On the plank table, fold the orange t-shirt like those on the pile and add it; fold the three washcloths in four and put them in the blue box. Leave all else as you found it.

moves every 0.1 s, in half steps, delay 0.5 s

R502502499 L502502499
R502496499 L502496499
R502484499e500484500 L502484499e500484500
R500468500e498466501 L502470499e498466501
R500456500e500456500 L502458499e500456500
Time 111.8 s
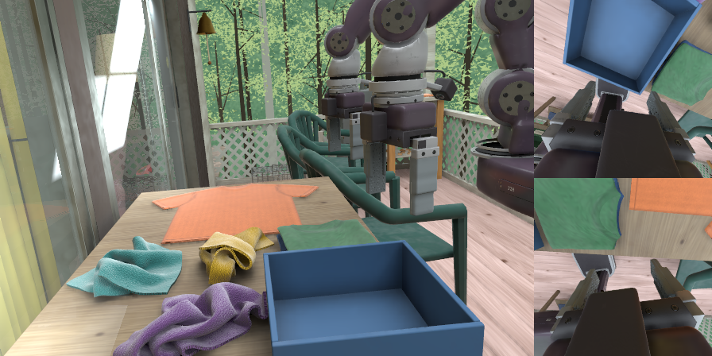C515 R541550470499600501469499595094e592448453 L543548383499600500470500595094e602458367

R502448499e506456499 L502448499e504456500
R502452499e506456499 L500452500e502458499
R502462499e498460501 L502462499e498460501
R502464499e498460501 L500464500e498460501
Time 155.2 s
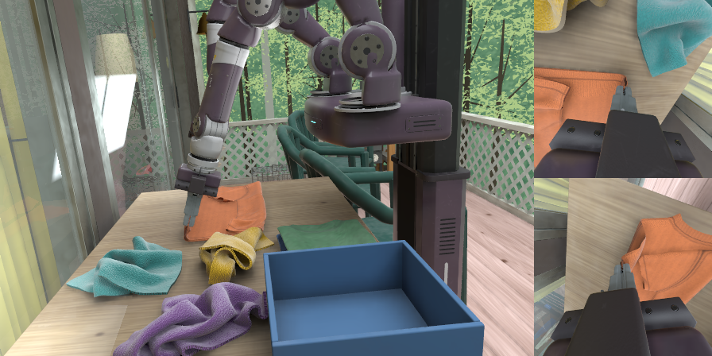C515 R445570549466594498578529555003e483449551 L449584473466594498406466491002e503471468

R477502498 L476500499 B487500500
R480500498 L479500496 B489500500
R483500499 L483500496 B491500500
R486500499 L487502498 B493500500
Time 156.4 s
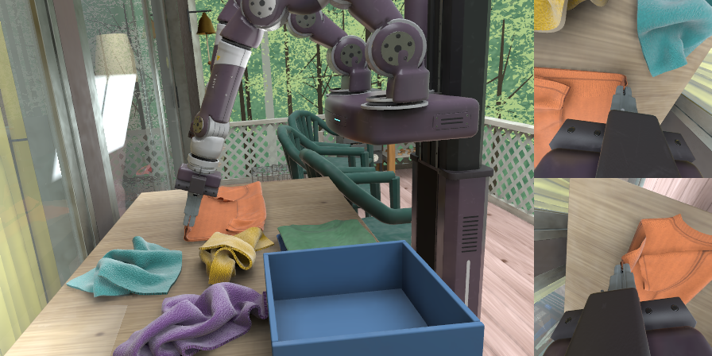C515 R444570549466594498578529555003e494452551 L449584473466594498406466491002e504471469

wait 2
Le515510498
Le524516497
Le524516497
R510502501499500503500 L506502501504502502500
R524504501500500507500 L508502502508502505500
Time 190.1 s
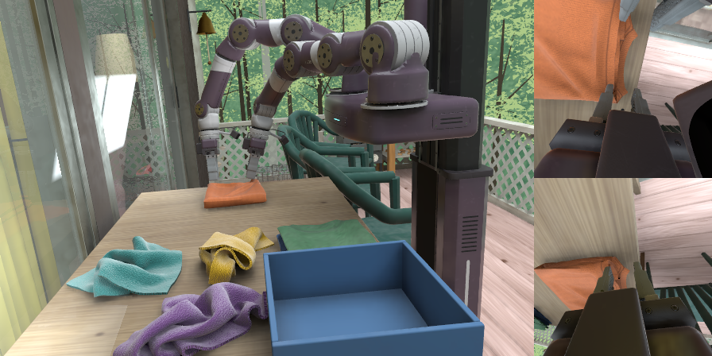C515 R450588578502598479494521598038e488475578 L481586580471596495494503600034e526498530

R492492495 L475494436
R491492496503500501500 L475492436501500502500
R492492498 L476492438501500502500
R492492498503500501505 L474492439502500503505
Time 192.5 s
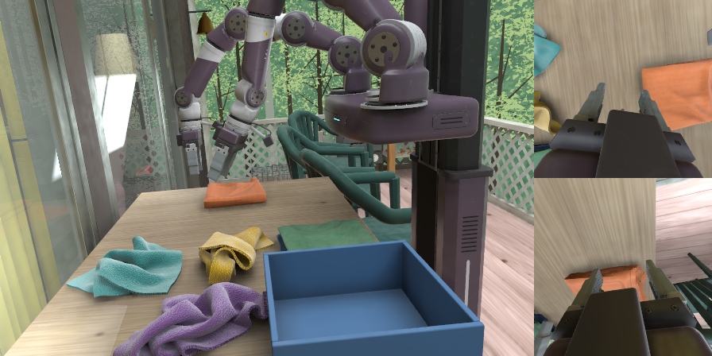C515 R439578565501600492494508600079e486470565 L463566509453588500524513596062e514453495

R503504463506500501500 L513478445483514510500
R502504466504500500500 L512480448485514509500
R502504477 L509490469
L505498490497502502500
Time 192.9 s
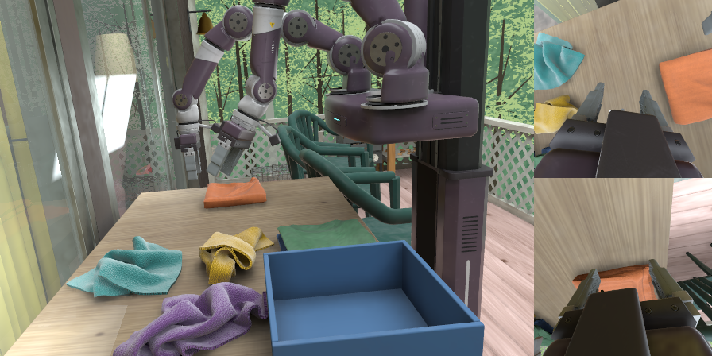C515 R439578557500600496494504600089e485470558 L466561498446584496533525591065e517448489

hold
hold
hold
hold
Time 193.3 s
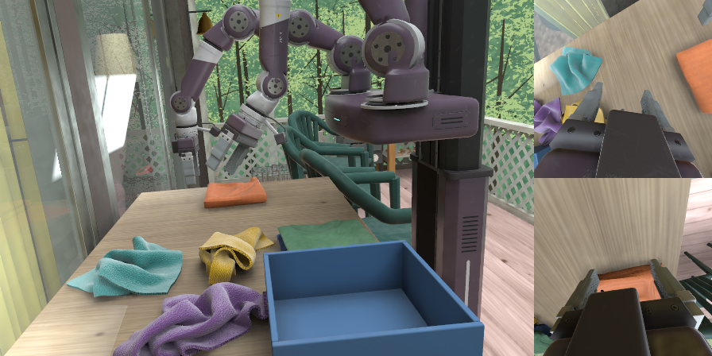C515 R439579550500600500494500600094e485470552 L469557486439579494540537584070e520445483

hold
hold
hold
R505518497
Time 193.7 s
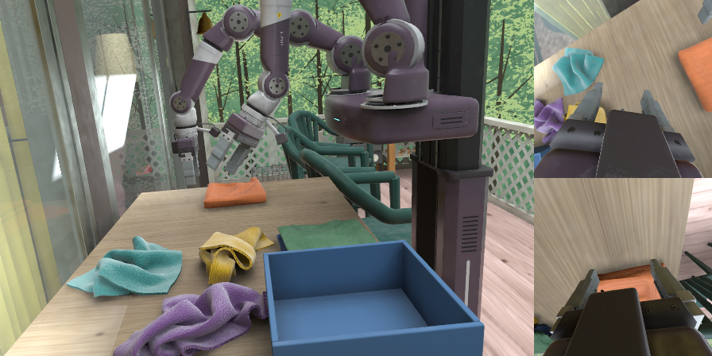C515 R439580549500600500494500600094e485470551 L469556486439579493540538584070e520444482

R510534494501498502500
R512540493
R511538491
R510532494
R508522498
R507518500
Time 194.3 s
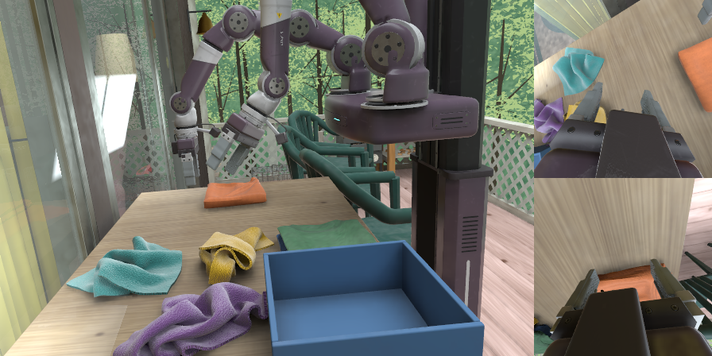C515 R439581549500600500494500600094e485471551 L469556486439579493540538584070e520444482

R506518501
R504520500
R506518499
R514510501
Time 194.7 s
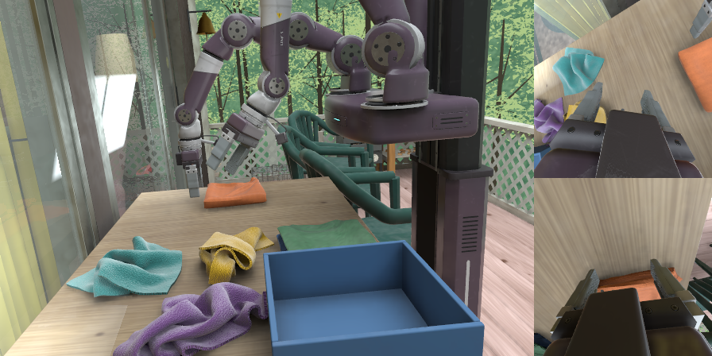C515 R441589548500600500493500600094e484476550 L469556486439579493540538584070e520444482

R522504501
R524502501
R524500501
R524500501
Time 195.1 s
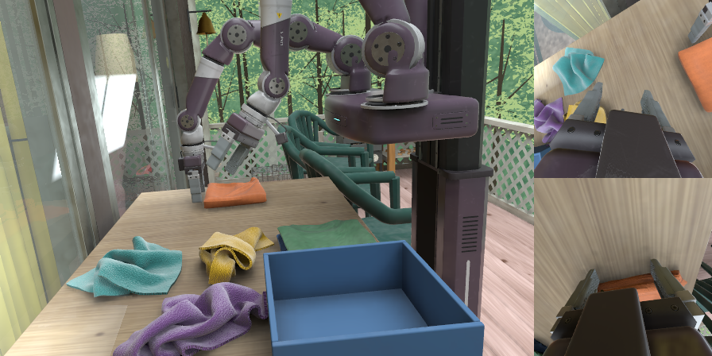C515 R442593548500600500493500600094e483479550 L469556486439579493540538584070e520444482

R524500501
R524500501
R524502501
R524502501
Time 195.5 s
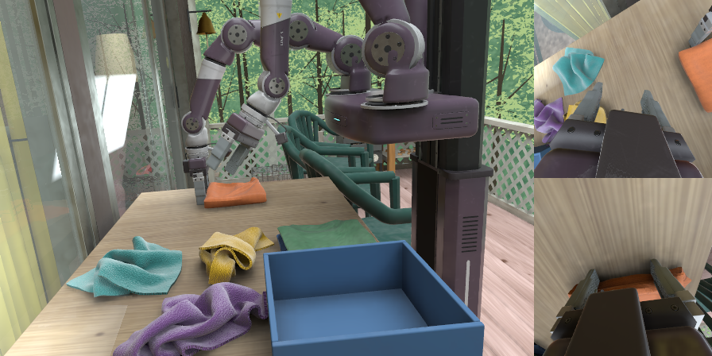C515 R446594548499600500493500600094e484478550 L469556486439579493540538584070e520444482

R527502502
R524500501
R524500501
R524502501
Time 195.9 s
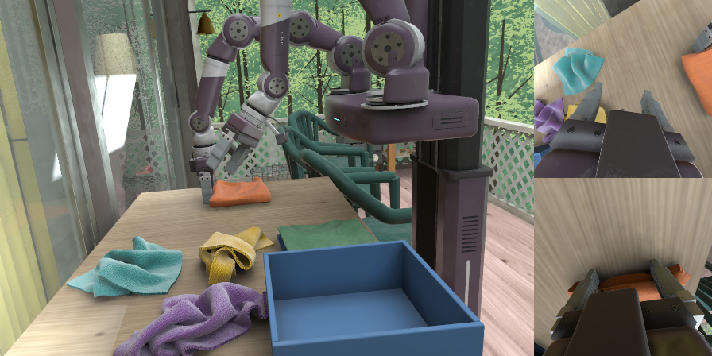C515 R451594548499600500493500600094e485475550 L469556486439579493540538584070e520444482

R524502501
R524502501
R524500501
R524500501
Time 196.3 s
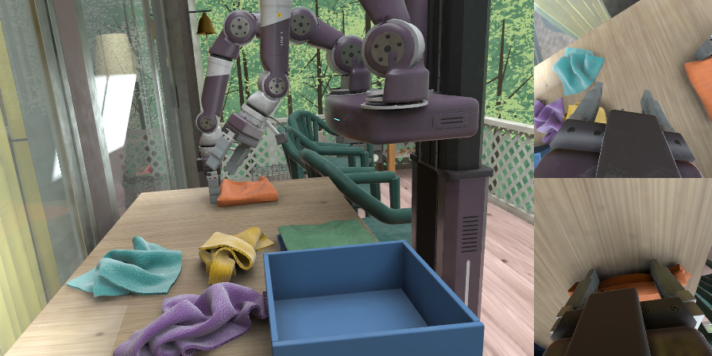C515 R456594548499600500493500600094e486473550 L469556486439579493540538584070e520444482

R524502501
R524502501
R524500501
R524502501
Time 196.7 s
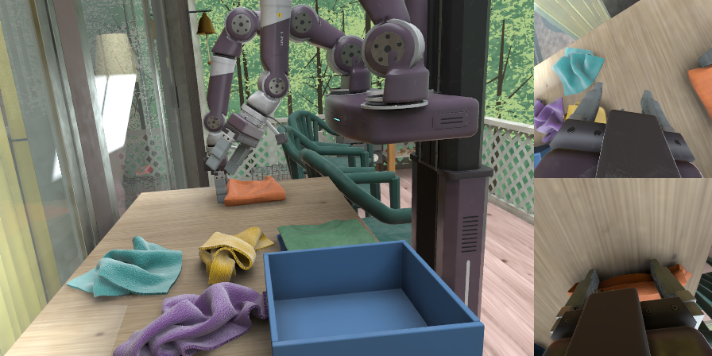C515 R461594549499600500493500600094e487472550 L469556486439579493540538584070e520444482

R524502501
R524500501
R522500501
R514502501
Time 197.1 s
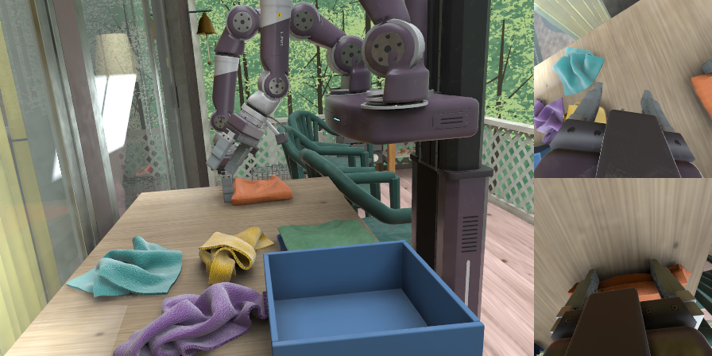C515 R466594549499600500493500600094e488470550 L469556486439579493540538584070e520444482

hold
hold
hold
hold
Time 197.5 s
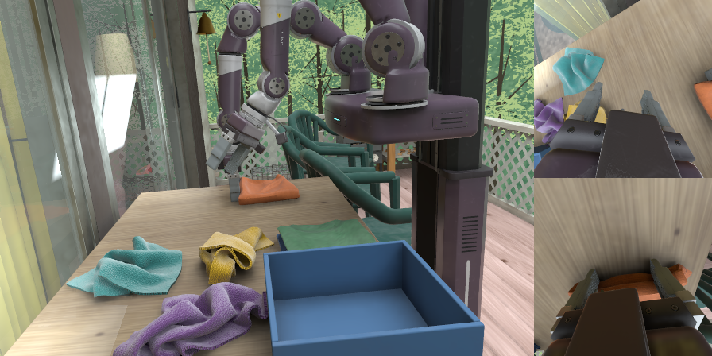C515 R471594549499600500493500600094e489469550 L469556486439579493540538584070e520444482

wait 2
B499500500
B498500500
B497500500
B496500500
B495500500
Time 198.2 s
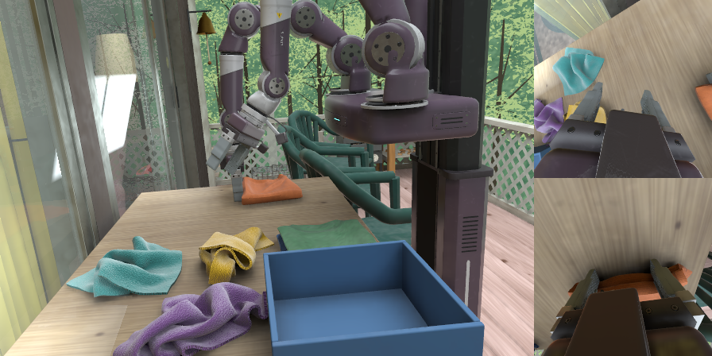C515 R472594550500600500493500600094e489469550 L469556486439579493540538584070e520444482

B494500500
B494500500
B493500500
B493500500
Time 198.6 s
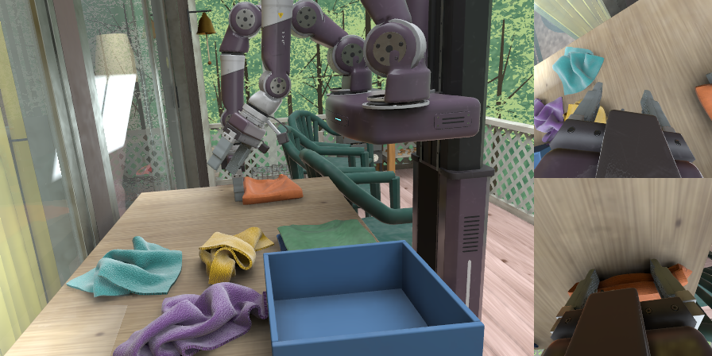C515 R473594550500600500493500600094e490469551 L470556486439579493540538584070e521444482

B492500500
B491500500
B491500500
B490500500
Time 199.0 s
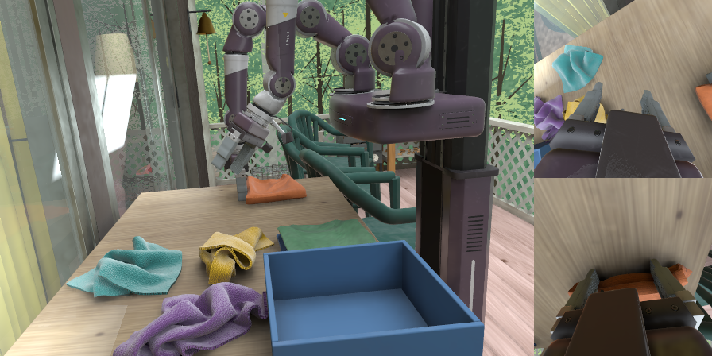C515 R476594550499600500493500600094e492469551 L472556486439579493540538584070e523444483

B490500500
B490500500
B490500500
B489500500
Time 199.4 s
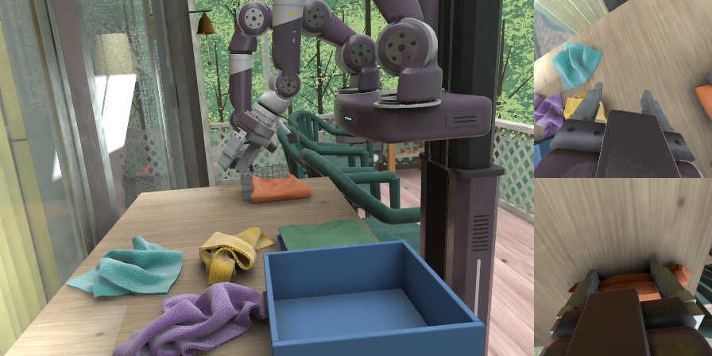C515 R479594550500600500493500600094e496469551 L476556487439579493540538584070e527444483

B489500500
B489500500
B489500500
B489500500
